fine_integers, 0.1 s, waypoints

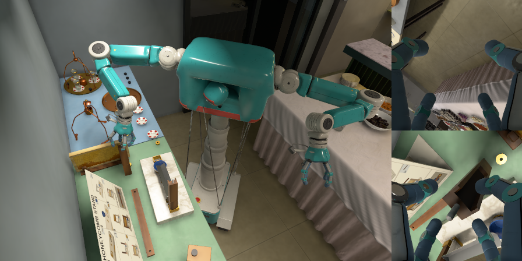R 376 -404 240, 31 -13 -94, -55 78 -29, 58, tips 0 -36 123, 36 0 123, 0 36 123, -35 0 123. L 418 431 382, 53 22 -82, -64 -54 -55, 82, tips 0 48 123, 48 0 123, 0 -47 123, -48 0 123. Base. Camera 1057 110 1160, -68 -16 -71, -27 96 4
37647,-40448,23955,-9049,27128,-3228,5848,0,-3594,12277,3553,0,12305,0,3594,12281,-3547,0,12284,41803,43058,38236,-23546,11719,-5428,8154,0,4760,12318,4779,0,12325,0,-4734,12301,-4751,0,12296,0,0,0

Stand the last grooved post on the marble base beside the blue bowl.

37655,-40559,22431,-9051,27116,-3232,5875,0,-3605,12275,3522,0,12300,0,3617,12281,-3488,0,12264,41778,43049,38251,-23504,11823,-5457,8174,0,4778,12318,4853,0,12318,0,-4804,12297,-4784,0,12297,-1,2,-5
